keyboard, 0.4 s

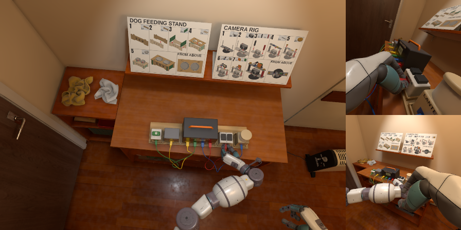R 509 1087 -44, -50 86 10, -6 -15 99, 11, tips 21 36 153, 23 80 155, 9 55 93. L 348 1370 342, -5 57 82, 99 13 -3, 0, tips 25 -47 152, 24 -74 155, 9 -56 79. Base. Camera 2181, 1 93 38, 100 -1 0

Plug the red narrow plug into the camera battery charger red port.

L> r1 w3 q1 l1 thumb -3 -1 -1
